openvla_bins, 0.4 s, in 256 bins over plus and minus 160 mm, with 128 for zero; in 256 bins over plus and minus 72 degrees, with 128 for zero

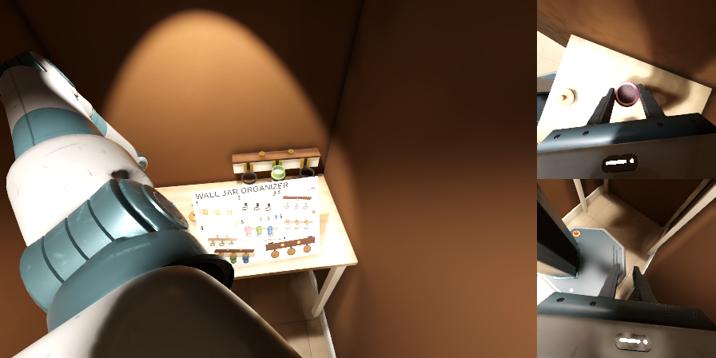R 220 747 598, -24 17 95, 85 -44 29, 30. L -511 150 894, -27 80 53, -60 -58 56, 52. Base. Head 48 46. Camera 1650, 0 -69 -72

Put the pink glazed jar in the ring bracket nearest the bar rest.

128 128 128 128 128 128 60 140 105 105 128 138 138 84 128 128 128 128 128
